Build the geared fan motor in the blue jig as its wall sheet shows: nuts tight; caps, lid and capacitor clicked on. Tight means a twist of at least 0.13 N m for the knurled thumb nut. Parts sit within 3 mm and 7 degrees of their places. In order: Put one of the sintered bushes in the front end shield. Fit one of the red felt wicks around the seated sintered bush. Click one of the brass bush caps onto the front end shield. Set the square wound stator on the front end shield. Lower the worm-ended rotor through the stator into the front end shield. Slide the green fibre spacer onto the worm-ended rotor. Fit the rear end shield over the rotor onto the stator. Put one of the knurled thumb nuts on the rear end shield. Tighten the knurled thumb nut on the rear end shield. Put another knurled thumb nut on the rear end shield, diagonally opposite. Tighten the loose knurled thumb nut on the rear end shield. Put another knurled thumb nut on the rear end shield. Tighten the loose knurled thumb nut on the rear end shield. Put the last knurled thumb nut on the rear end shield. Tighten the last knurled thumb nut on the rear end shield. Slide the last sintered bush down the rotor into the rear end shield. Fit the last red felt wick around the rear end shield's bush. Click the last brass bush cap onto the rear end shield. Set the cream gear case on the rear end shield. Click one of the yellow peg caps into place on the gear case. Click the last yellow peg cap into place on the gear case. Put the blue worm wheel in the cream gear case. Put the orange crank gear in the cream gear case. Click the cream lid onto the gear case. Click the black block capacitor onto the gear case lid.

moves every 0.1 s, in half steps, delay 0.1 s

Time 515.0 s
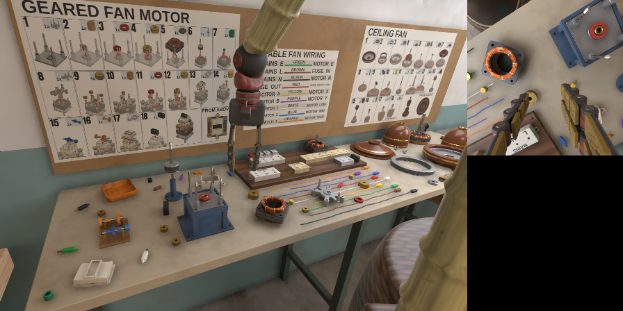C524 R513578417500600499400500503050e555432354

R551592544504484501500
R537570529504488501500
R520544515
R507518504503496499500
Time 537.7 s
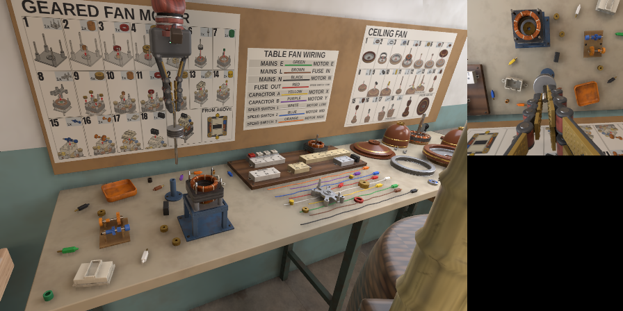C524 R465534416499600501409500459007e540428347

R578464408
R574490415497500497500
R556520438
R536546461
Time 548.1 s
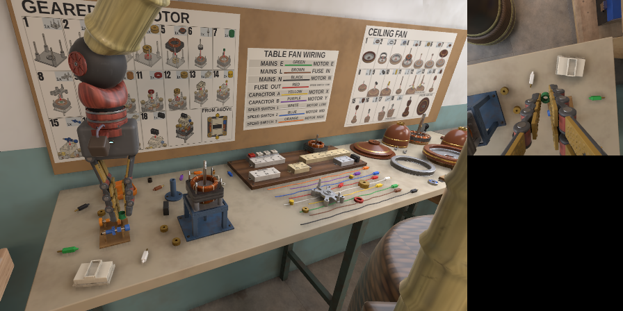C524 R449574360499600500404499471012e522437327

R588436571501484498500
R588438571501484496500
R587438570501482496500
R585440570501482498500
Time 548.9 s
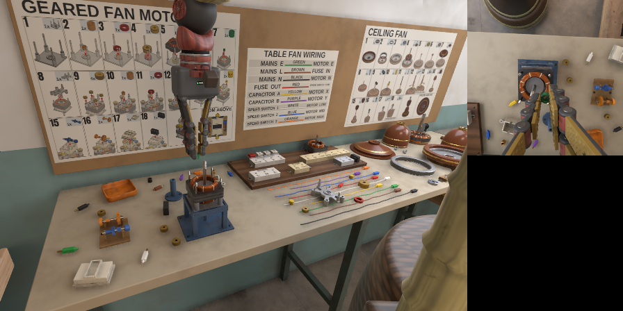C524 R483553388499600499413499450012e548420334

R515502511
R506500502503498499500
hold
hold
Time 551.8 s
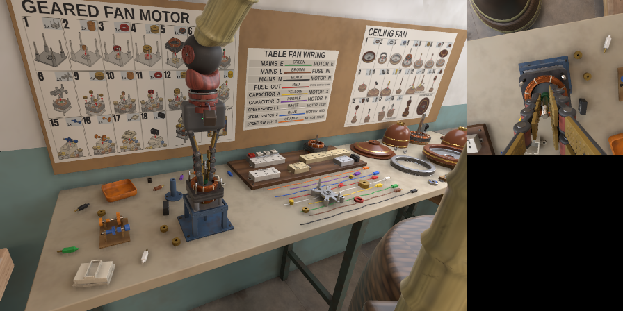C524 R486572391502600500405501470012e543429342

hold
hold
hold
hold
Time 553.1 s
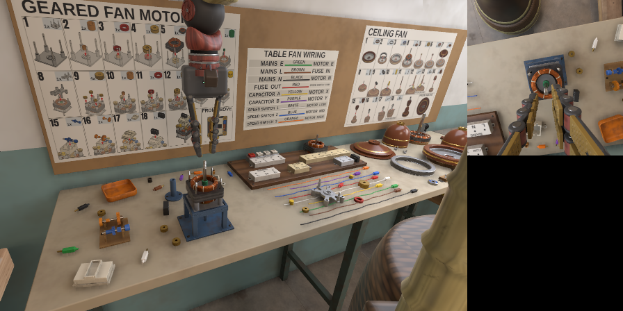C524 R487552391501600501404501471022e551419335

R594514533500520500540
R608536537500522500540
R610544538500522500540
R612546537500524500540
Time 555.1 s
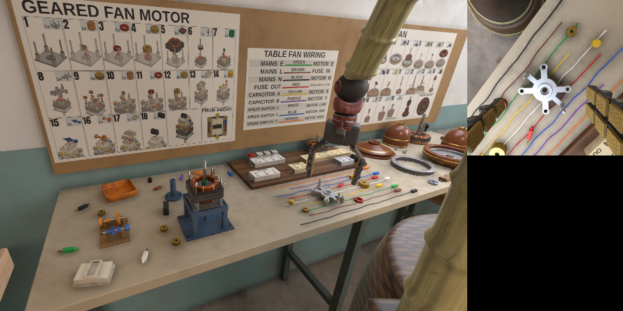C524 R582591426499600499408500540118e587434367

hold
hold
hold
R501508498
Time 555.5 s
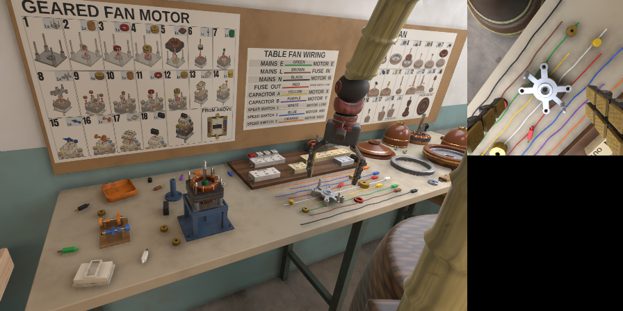C524 R582591426500600500408500540118e588434367

R503520499
R503534499
R502542501
R501548498
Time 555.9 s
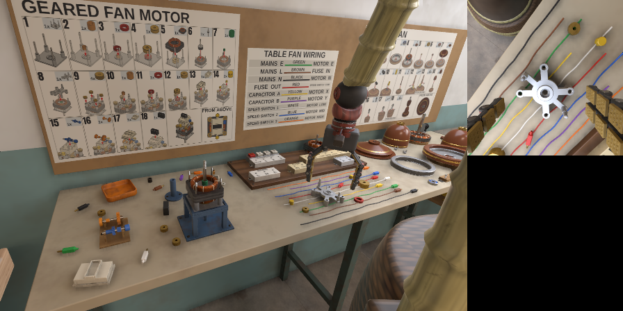C524 R582596426500600500408500540118e587437370

R501544498
R501534496
R503522499
hold
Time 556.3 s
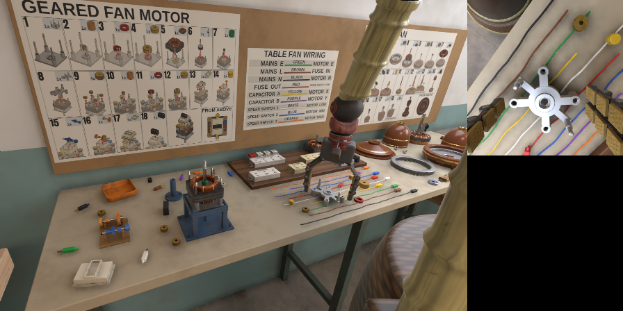C524 R582606427500600499408500540118e587444375

R503500499
hold
R501498496500500500471
hold
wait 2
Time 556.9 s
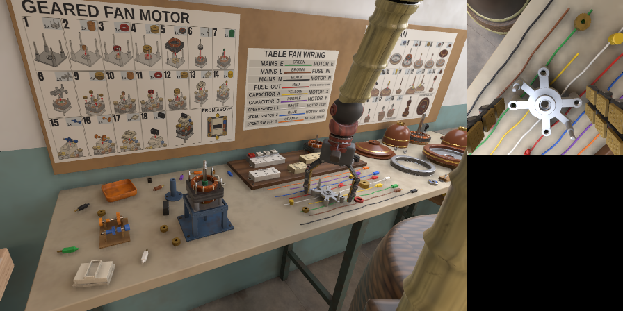C524 R582607426500600500408500540118e587445376

hold
hold
hold
hold
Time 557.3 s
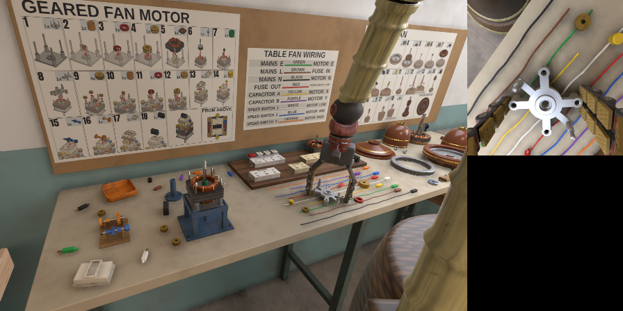C524 R582607426500600500408500540101e587445376

hold
hold
hold
hold
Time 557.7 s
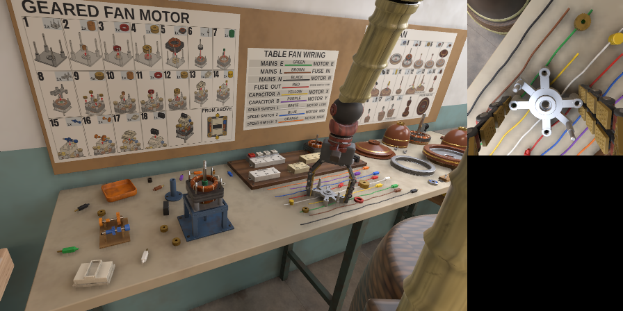C524 R582606426500600500408500540100e587445376

R499484497
R493470496
R472450489
R448438479
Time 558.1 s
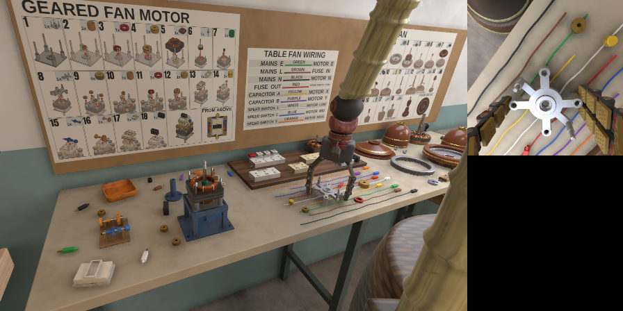C524 R581603426500600500408500540100e586443374

R422432468500498500500
R405434461
R398436458
R397438460497498501500
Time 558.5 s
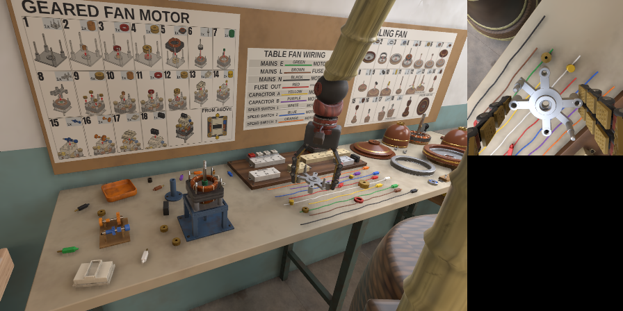C524 R563590420501600501408500539100e579433364

R399436461
R398436458
R398436458
R395436460497498501500
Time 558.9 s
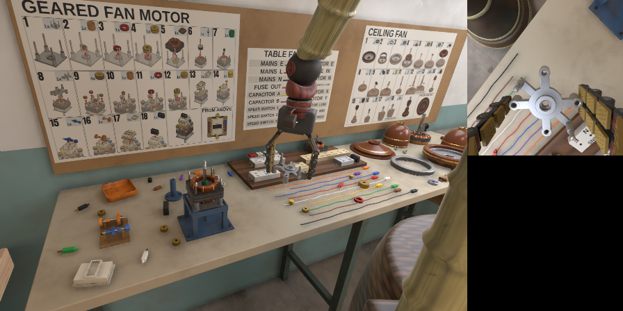C524 R542577411501600501408501538100e570426353

R397436460
R397436460
R397436460499498502500
R395438460
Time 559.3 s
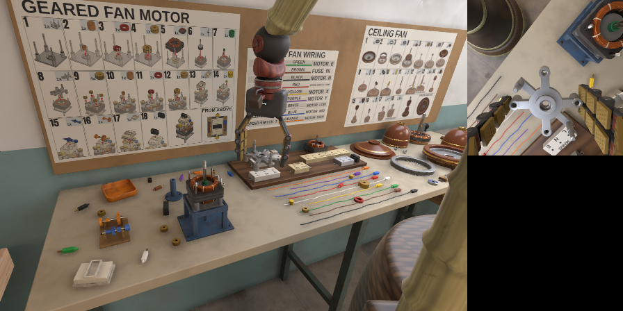C524 R520564403501600500407501538100e563421343

R392446458
R392458458497498501500
R397484460
R411508465
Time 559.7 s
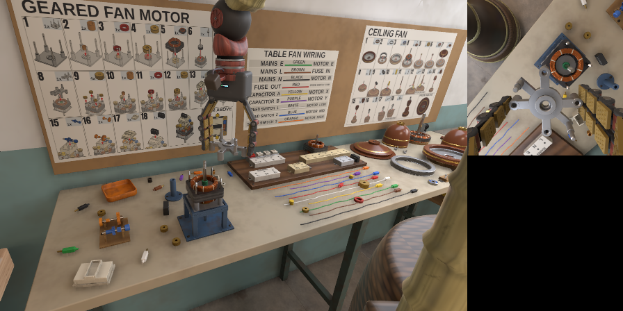C524 R497555395502600501407501536100e556419337

R440522476
R468522488
R491514495
hold
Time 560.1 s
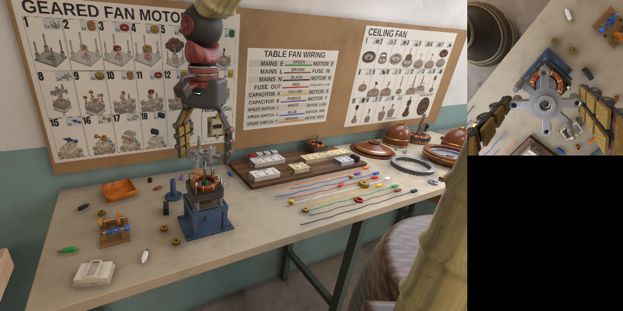C524 R486560391501600500407501536100e548423338

R501496496
hold
hold
hold
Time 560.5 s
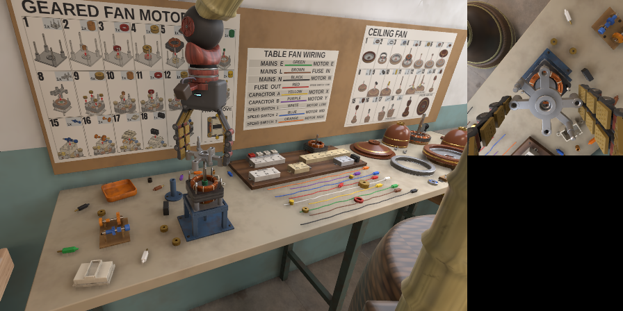C524 R486560391501600500407501536100e547423338

R503502499499498502500
R504510499499496502500
R505514497
R503516499
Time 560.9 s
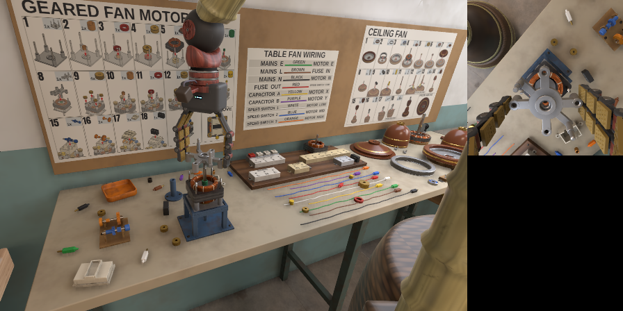C524 R486562391500600499406500534100e547424338

R501518498
R501522496
R501522496502500501500
R503520499
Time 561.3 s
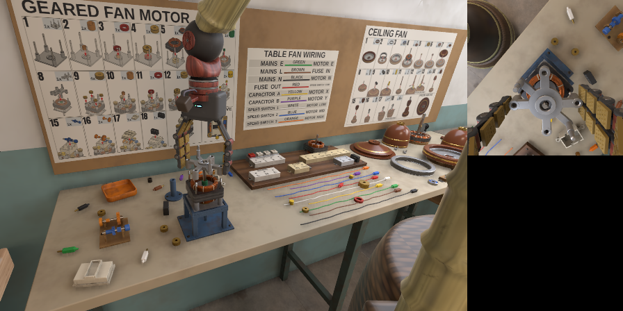C524 R486567391500600499406501534100e545426340

R503520499
R503524499
R501526498
R503524497
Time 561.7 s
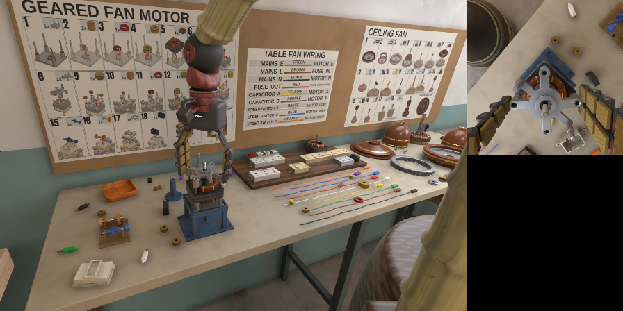C524 R486572391500600500406500534100e543428341

R503516497
R503508497
hold
R501498498
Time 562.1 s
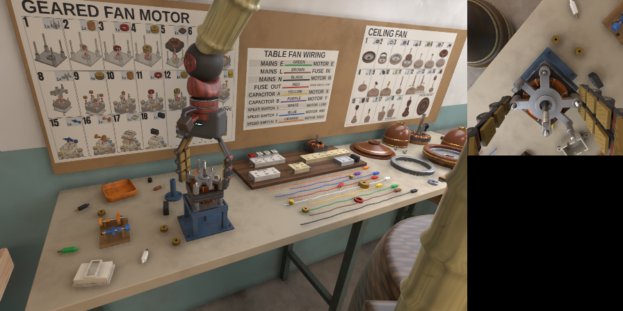C524 R486576391500600500406500534100e542430343

hold
hold
R503498499500500500510
hold
hold
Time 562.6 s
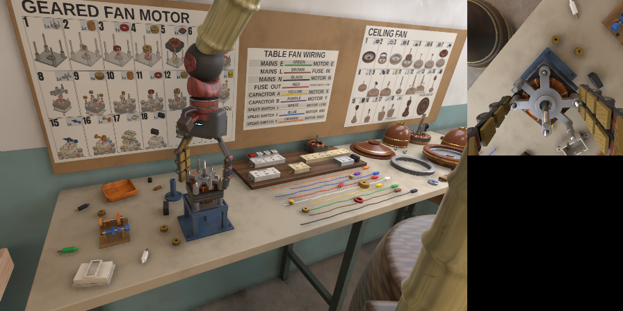C524 R486576391500600500406500534100e542430343

hold
hold
hold
hold
R501496496
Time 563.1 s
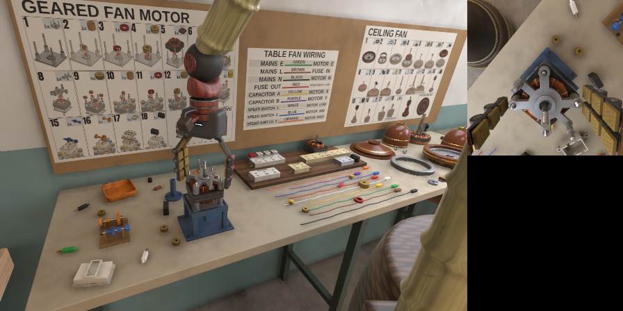C524 R486576391500600500406500534110e542431343

hold
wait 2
R503484499
R503468499
R503444499
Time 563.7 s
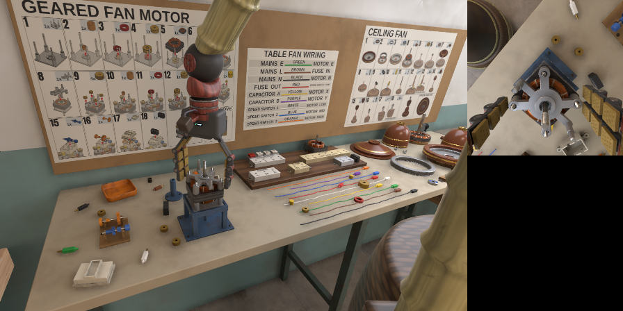C524 R486575391500600500406500534110e542430343

R501428496500498500460
R497420497500492500460
R491422495500484500460
R480438491500466500500
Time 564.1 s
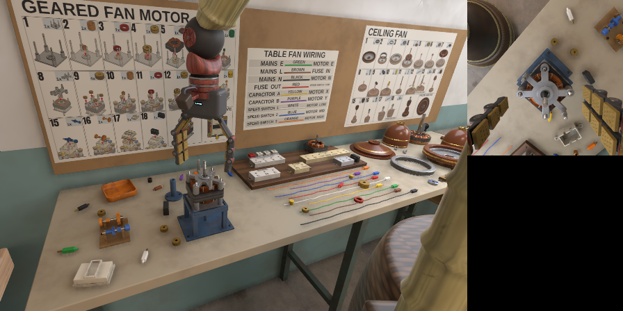C524 R485562391500600500405500532110e547424338

R466458487500446500460
R459482484499430497460
R457498482501424498460
R455504483500422500460
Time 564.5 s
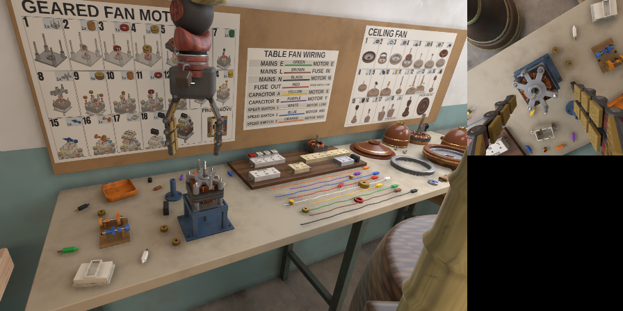C524 R479553388500600500400500497084e546422335

R456510481499420502460
R456518481499420502468
R457532482499422502500
R457546482501426503500
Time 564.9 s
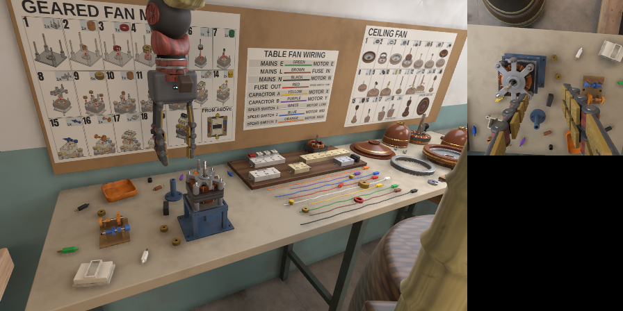C524 R469556385501600500418500443047e540426336

R463560486502434501500
R475568488502454501500
R486570491499472502500
R497568497
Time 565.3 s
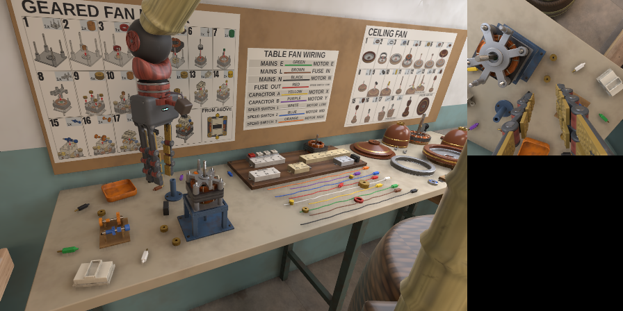C524 R461569382501600500452501412034e531434338

R503566499
R503564499
R503564499
R503564497502500501500
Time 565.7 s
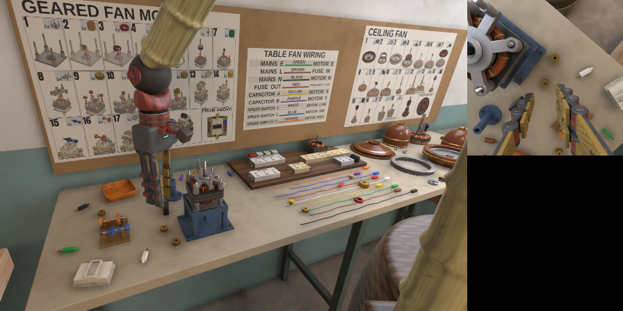C524 R460584382500600499457500410034e525442341

R503562497
R501546498
R503530499
R503512499
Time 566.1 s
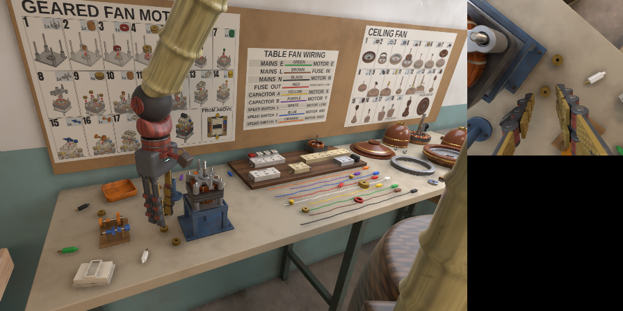C524 R460597382501600500457500410034e521449344

hold
hold
R503506497
R501518498
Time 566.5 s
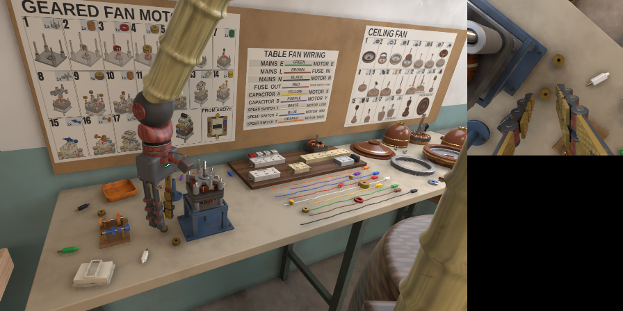C524 R460599382500600500457500410034e520451344

R501524498
R501518498
R503510497
hold
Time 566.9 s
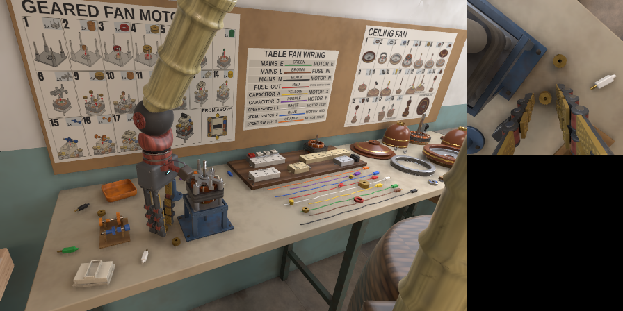C524 R460604382500600500457500410034e518454345

hold
R501494498500500500466
hold
hold
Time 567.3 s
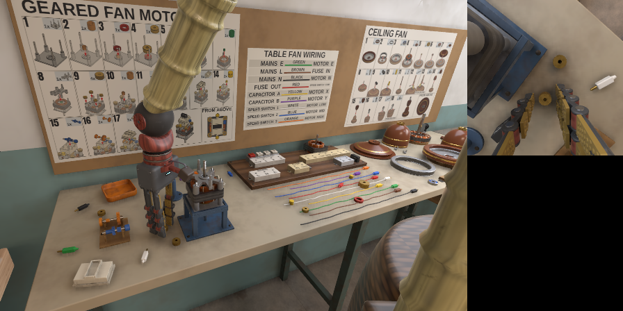C524 R460604382500600500457500410034e518454345

hold
R503496499
hold
hold
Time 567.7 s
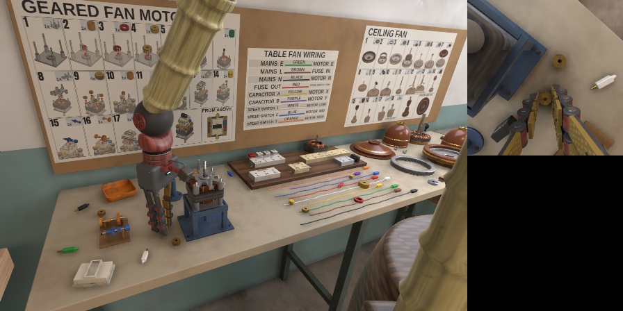C524 R460604382500600500457500410018e518454345

hold
hold
hold
hold
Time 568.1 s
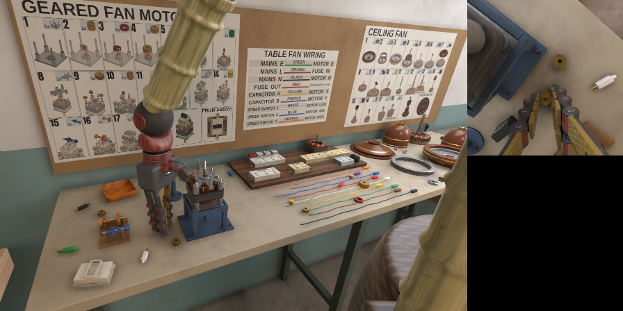C524 R460604382500600500457500410017e518454345

hold
R503482499499498502500
R504460499499494502500
R510426503500482500500
R517398506501468498500
